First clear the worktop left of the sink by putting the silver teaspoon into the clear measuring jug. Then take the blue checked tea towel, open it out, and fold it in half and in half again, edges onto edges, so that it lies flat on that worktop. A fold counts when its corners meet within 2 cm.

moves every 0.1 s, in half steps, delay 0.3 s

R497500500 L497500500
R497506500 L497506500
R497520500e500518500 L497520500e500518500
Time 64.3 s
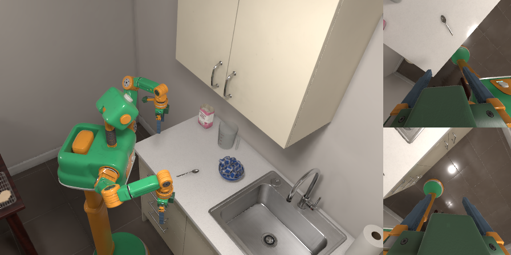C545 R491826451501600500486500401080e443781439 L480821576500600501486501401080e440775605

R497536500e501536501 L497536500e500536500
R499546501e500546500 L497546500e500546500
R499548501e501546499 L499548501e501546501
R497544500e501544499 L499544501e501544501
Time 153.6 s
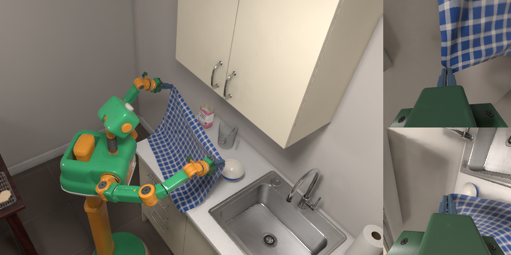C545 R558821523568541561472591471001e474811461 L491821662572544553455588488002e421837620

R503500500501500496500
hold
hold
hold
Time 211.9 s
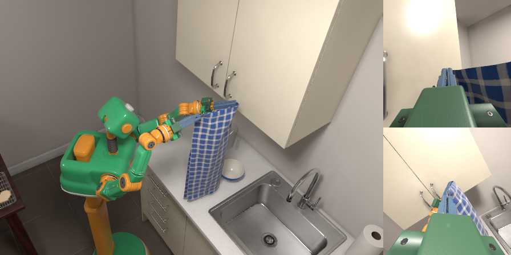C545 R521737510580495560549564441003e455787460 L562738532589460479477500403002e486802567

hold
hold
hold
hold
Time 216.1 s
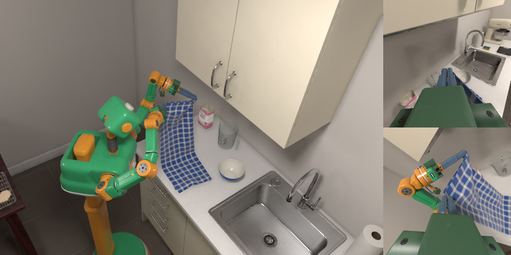C545 R481798589516536592548578461003e471800488 L523800609589543486485500401002e452823621

R489558511493500507500e500508514 L487560513500502508500
R493538504494502506500e499502510 L493538507501500507500
R494520500 L496518501
L497506500501500501500
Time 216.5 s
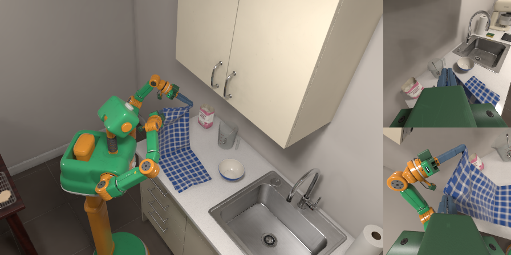C545 R477815595512542590543579457003e472804491 L519817616584552486484499401002e435825623

hold
L497498497
hold
hold
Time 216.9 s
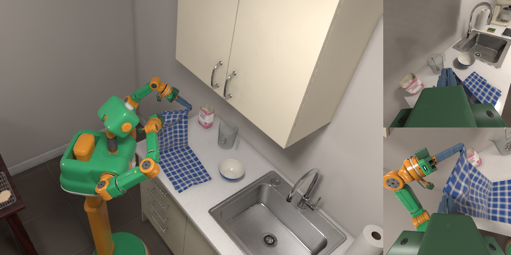C545 R477819596512544589541579455003e472804492 L519821617583554486483500401002e433825623

R497498494 L499498496
L500498494
hold
hold
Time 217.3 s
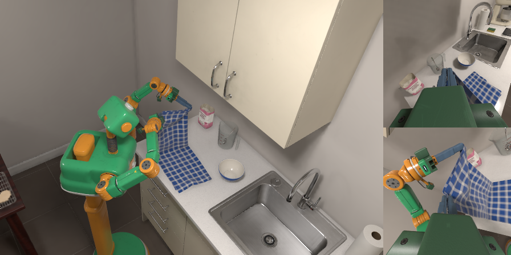C545 R477819596512544589541579455003e472804492 L519821617583554486483500401002e433825623

R497500497
hold
hold
L497498497
hold
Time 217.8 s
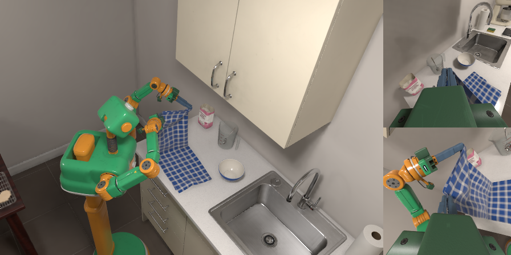C545 R477819596512544589541579455003e472804491 L519821616583554486483500401002e434824623

hold
R499486493501498499500 L500484494500500497500
R500470489503498497500 L501468490499498496500
R504446482506498494500 L504444482499498493500
R508428472508498491500 L510426473500498489500
R514416463510500490500 L514414463499498484500
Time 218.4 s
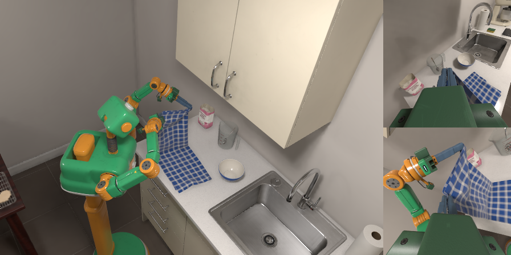C545 R478817595512544589542579456003e472804491 L519819616583554486483500401002e436824623

R518412456508504489500 L518408456499498482500
R521412450508508489500 L521406448497500480500
R521412445510510487500 L522406443497500477500
R521414442511514486500 L522408441496498476500
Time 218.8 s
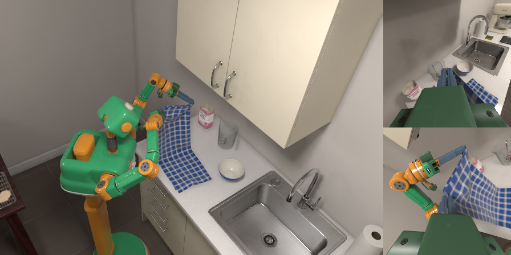C545 R480801589514538591547579460003e470799486 L522804610587547486485500401002e456822620

R522414438510518484500 L522408438497498475500
R527418436508522486500 L525410435497500472500
R528418435508524486500 L527412433497500472500
R528422435507526484500 L529418433496500470500
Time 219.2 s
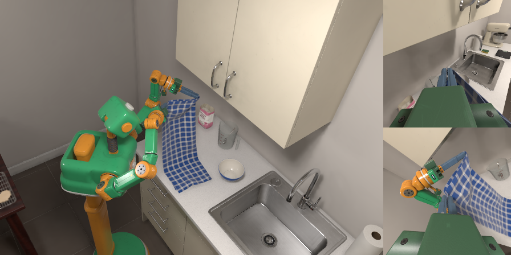C545 R486783578525531592551577461003e467793479 L527785599593533486485499401002e469814611

R529426433507526482500 L529422433496502470500
R529432433506526480500 L528426432496502470500
R529436433506526480500 L527432433497502469500
R529440436507526482500 L527436433496502467500
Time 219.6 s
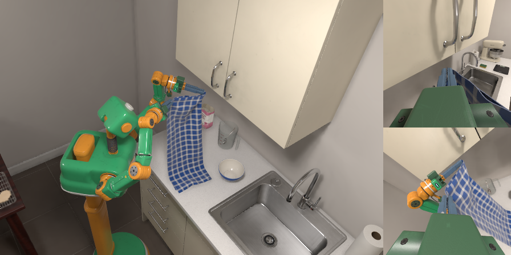C545 R492766565544522587552573455003e461787474 L534768586598515486485499401002e475807603

R530444439506524483500 L528440438496502470500
R528446443506522486500 L525446443497502475500e514492469
R524448448507518487500 L524450448497502477500e513492470
R521450453508516486500 L521450453497502477500e511492469
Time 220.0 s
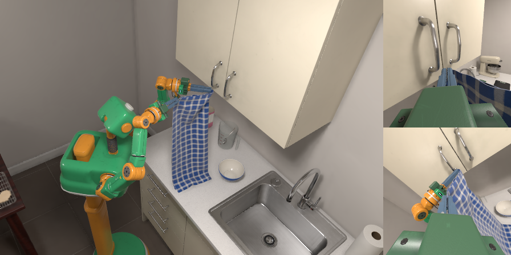C545 R499753551561512578553568449003e456784471 L541754572599494484484500401002e480805595

R521452456510514484500 L518454456496502479500
R520460460510510487500 L518464459499502482500
R521472462508508489500 L520476460499504484500
R523484463506508491500 L521488462499504487500
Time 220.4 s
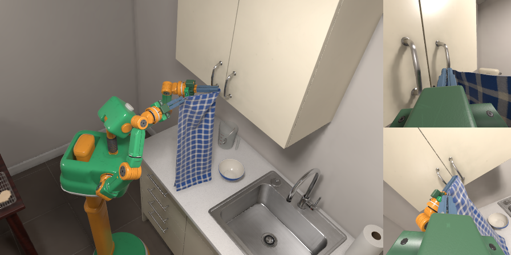C545 R505742541571502570553565445003e454783470 L547744562596479483483500401002e482803588

R525494463504506493500 L523496463499504490500
R524498462504504496500 L523502463499502493500
R524498462504504496500 L521502462499502493500
R523498463503506497500 L521500462497504492500
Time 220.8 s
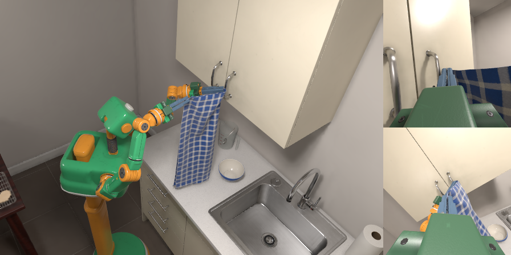C545 R511736533575493566554564445003e455784468 L552740554593469482481500402002e484804583

R523498463501506496500 L523500463499504490500
R523498463503506494500 L521502465500502492500
R523498463504504496500 L523502463499502493500
R523498463503504497500 L523502463499504493500
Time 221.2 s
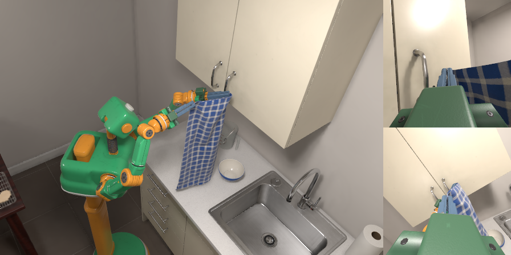C545 R516736526577490563554564445003e456786464 L558740547591464480478499402002e487805578

R523498463503504497500 L521502465499504493500
R520498466504504496500 L520500466499502493500
R518498470503504494500 L517500469499502493500
R513498476501504496500 L511500475499502493500
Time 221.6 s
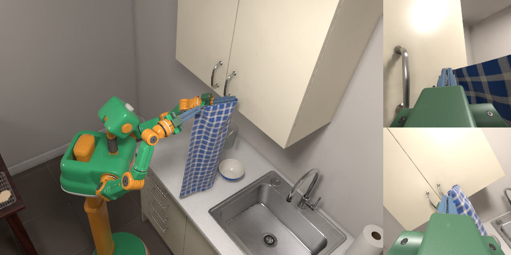C545 R522736518578486561554564445003e458788462 L564741539589459478476500403002e488806571

R507498484 L507502484
R501500493 L500502494
hold
hold
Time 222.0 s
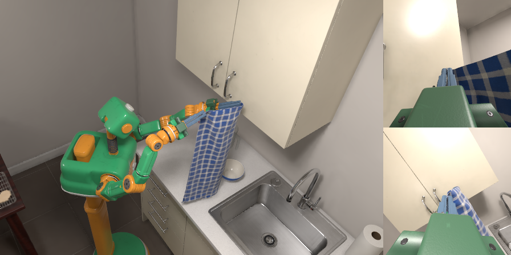C545 R526735512579483559555563445003e459790460 L568741533586455478475500403002e487805565

hold
hold
R497500500
L496500501
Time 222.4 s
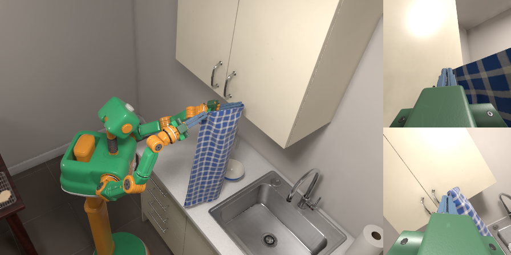C545 R527735512579483559555563445003e459790460 L568741532586455478475500403002e487805565

L494500506
hold
hold
hold
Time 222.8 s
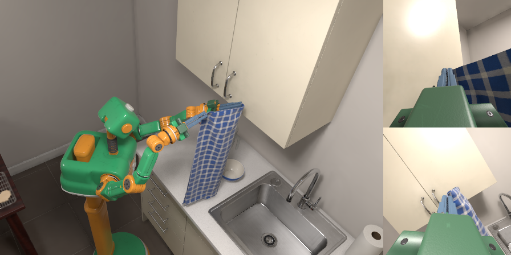C545 R527735512579483559555563445003e459790460 L568741533586455478475500403002e487805566

hold
hold
hold
hold
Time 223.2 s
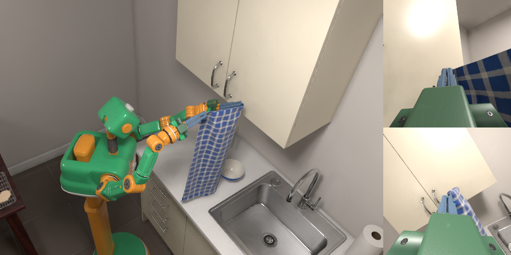C545 R527735512579483559555563445003e459790460 L568741533586455478475500403002e487805566

hold
hold
hold
hold
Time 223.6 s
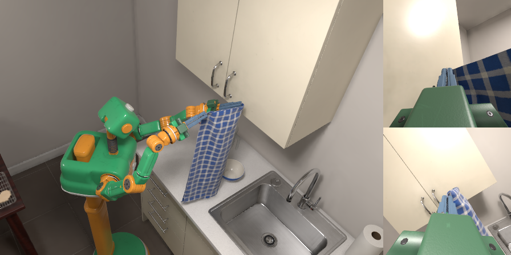C545 R527735512579483559555563445003e459790460 L568741533586455478475500403002e487805566

hold
hold
hold
hold
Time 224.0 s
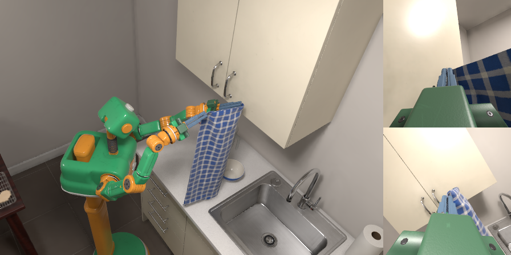C545 R527735512579483559555563445003e459790460 L568741533586455478475500403002e487805566

hold
hold
hold
hold
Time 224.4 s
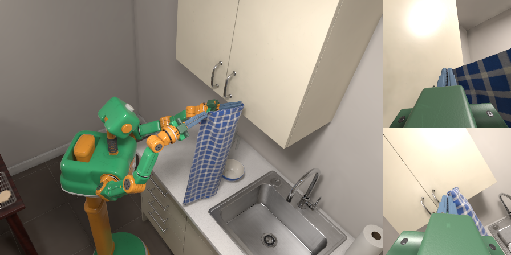C545 R527735512579483559555563445003e459790460 L568741533586455478475500403002e487805566

hold
hold
hold
hold
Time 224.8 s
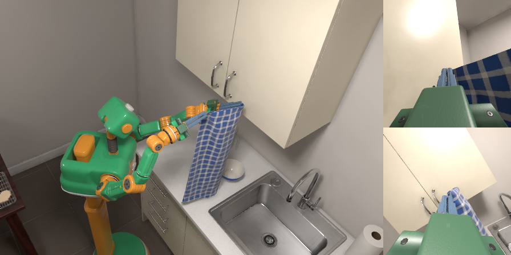C545 R527735512579483559555563445003e459790460 L568741533586455478475500403002e487805566

hold
hold
hold
hold
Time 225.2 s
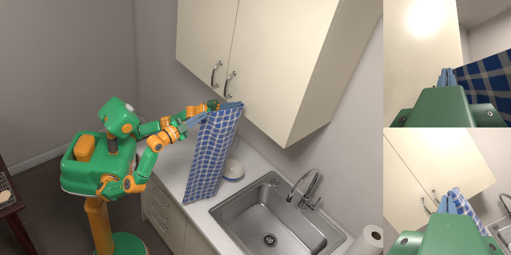C545 R527735512579483559555563445003e459790460 L568741533586455478475500403002e487805566

hold
R494500503 L494502503
R493502507 L492504506
R490506513499500501500 L489506511500500503500
R486508517 L487508518500500506500
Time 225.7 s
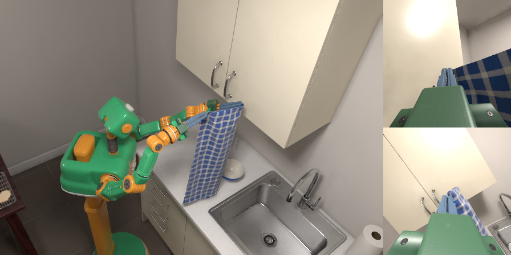C545 R527735512579483559555563445003e459790460 L568741533586455478475500403002e488805566

R482508524499498501500 L482510524501498507500
R479510527497498503500 L479510530503498506500
R475512534496496504500 L476510535501498507500
R470510538496496504500 L473512538501496510500
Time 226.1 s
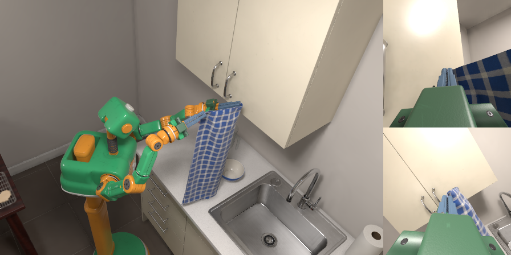C545 R525736514579484559554563445003e459790460 L567742536588457478475500403002e488807570

R468512544497494506500 L469514543503496511500
R463512548496494507500 L465512547503496511500
R461512554494492506500 L462512552503496514500
R456512558493490507500 L458512557503496517500
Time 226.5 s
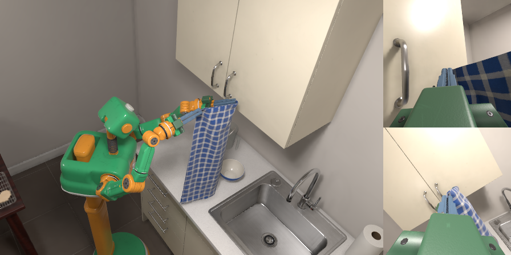C545 R521739522578488561553564444003e458789461 L562745543591463479478500402002e488809578

R454514564493486510500 L455514562503496517500e480490548
R452514565493484510500 L455516565504496518500
R449516568493480513500 L452516568504496521500
R449520568492478514500 L449516568504496521500
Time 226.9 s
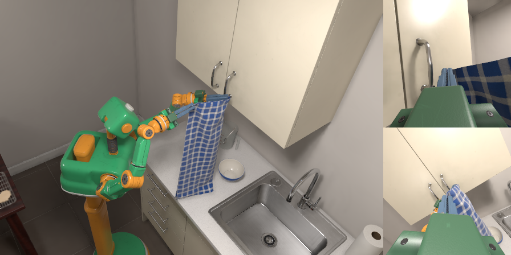C545 R513742533575495566553564445003e456785466 L554748555594473481480500402002e485809588

R449524568493476516500 L451516567503496523500
R451528567493474516500 L452520565503498525500
R455534562494474517500 L455522562503498525500
R459542558494474517500 L461526560506498525500
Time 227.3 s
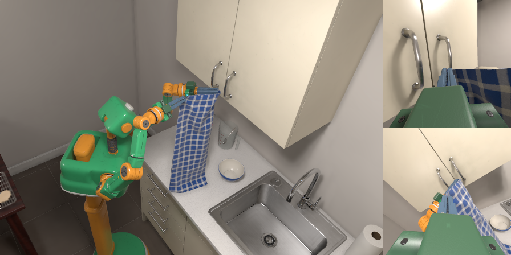C545 R503746548565506576554566448003e455783474 L544751570598487483483500401002e480806596

R465546555496476516500 L468534561504496524500
R469548554496478516500 L472538554501498521500
R476542538496484513500 L479534538501498516500
R483532520497488508500 L485526521501500513500
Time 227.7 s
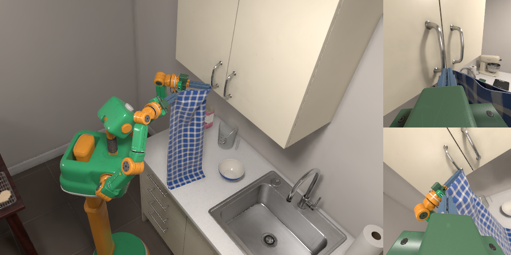C545 R494754561549517586554571455003e457784480 L535757582599506484484500401002e474803601

R489516503 L490514504503500508500
R493506496500498503500
hold
R496500499
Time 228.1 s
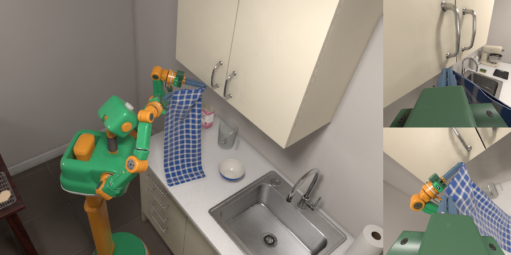C545 R490762570538522590553574459003e460787481 L532764591597517485484499401002e472803603

hold
hold
hold
hold
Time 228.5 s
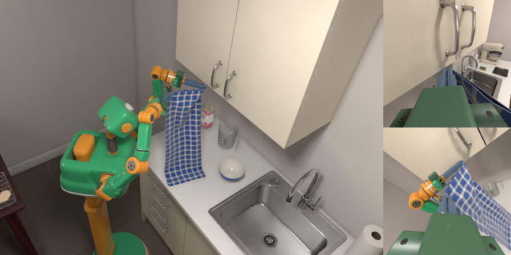C545 R490762569537523590552575459003e460787482 L531764590597518485485500401002e472803603

hold
hold
hold
hold
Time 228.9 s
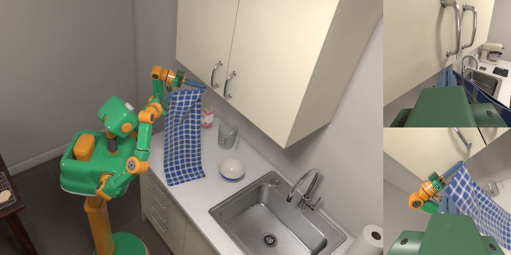C545 R490762569538523590552575459003e460787481 L532764590597518485485500401002e472803603

hold
hold
hold
hold
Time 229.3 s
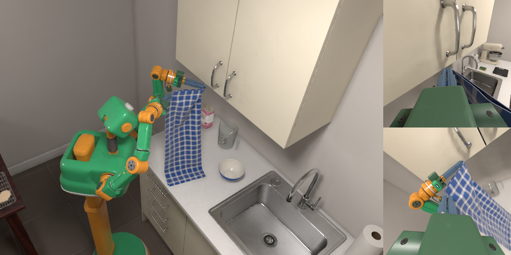C545 R490762569538523590552575459003e460787481 L532764591597518485485500401002e472803603

hold
hold
hold
hold
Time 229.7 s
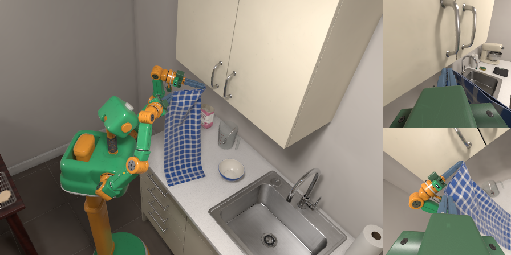C545 R490762569538523590552575459003e460787481 L532764590597518485485500401002e472803603

R492508506503496500500 L493508504
R486520517504492501500 L487520516501500504500
R479536535506486503500 L480536531501500510500
R472550548507480504500 L475550543501500516500
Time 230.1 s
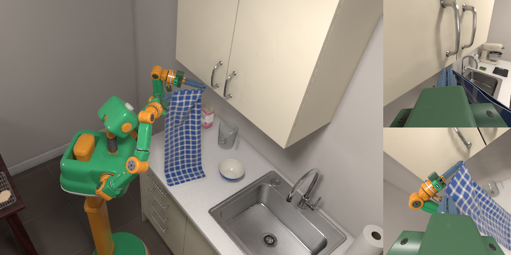C545 R490762569537523590552575459003e461787481 L532764591597518485485500401002e472804604

R466560557510476504500 L473560550503498517500e469528537
R463564557511476506500 L470566550503498517500e463530540
R463568554510478507500 L469568548503500517500e465534535
R465570552510480507500 L470570547503502517500
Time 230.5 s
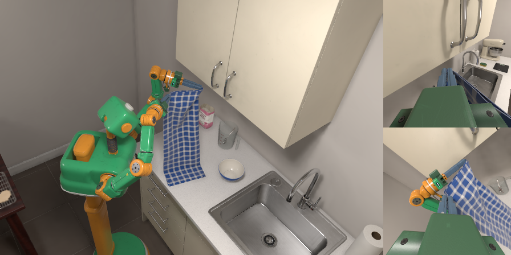C545 R486771578527519594555578469003e467794482 L528772598596525485485500401002e468809610

R466572548507482507500 L473574544503502517500
R468576547507484507500 L475578543503502517500
R469578545507486507500 L475578540501502516500
R470578544506486508500e511542528 L473578538501500516500
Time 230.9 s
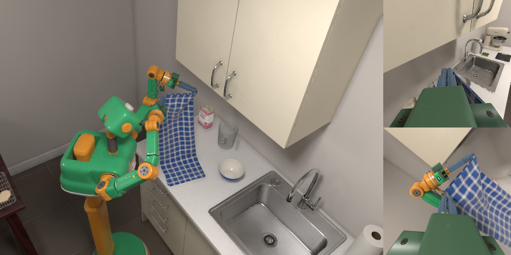C545 R479785590511512599554582484003e473804485 L522787609592536485484500401002e460817617

R473576535504490507500 L475576534503502514500
R477576528503492506500 L479574527503504514500
R479576521500494506500 L482574521501504513500
R483576517497496506500 L486574517503504511500
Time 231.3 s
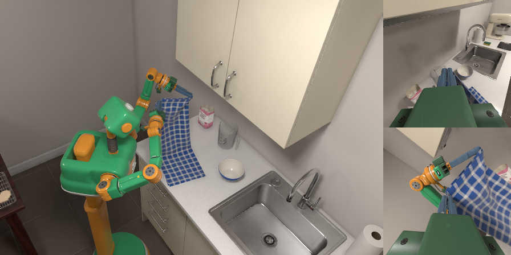C545 R474802600500508600550586493003e476813491 L517804618588546485483500401002e445824622

R487574510497498506500 L489572511501504510500
R490572504494500506500 L493570504503504508500
R497572492492502509500 L500568492503508508500
R504570479490508510500 L506566480503510508500
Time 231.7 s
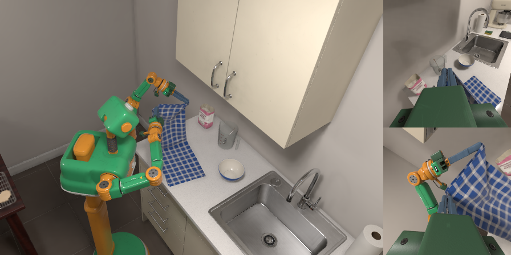C545 R471818605496507600547588496003e477825494 L514820623583553483480500402002e431827623

R511568463487514513500 L513564465504512510500
R517564452484518516500 L517562452504516510500
R520564446484522516500 L520562446504518510500
R521564445487524516500 L521560445503518508500
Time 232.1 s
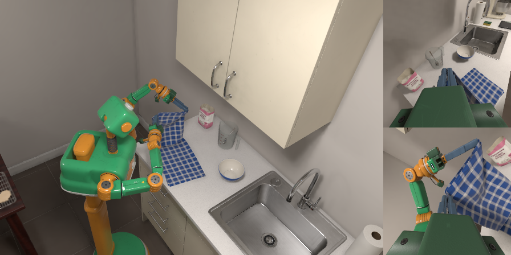C545 R471832603500512599541590490003e477838492 L515834621579558479474500403002e427829622

R522564443493524516500 L521560442503518508500
R521564442497526517500 L520560441503518506500
R521564442501526516500 L521560439503518506500
R521564442504526513500 L521560439503518506500
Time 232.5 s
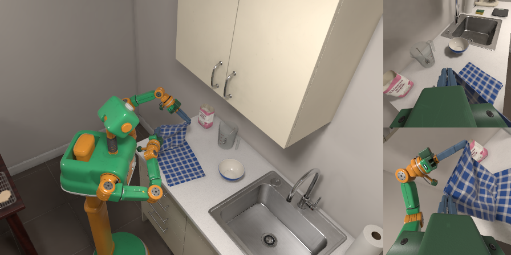C545 R476846592513521597528593476003e475851484 L520848610571564470462500408002e431829623

R520564443504526513500e412598475 L521558442504516504500
R518562445503524511500e367614498 L518554445504516504500
R518564445504524510500e346596508 L518554445503516503500
R517568443507524507500e360562502 L520556446501514501500
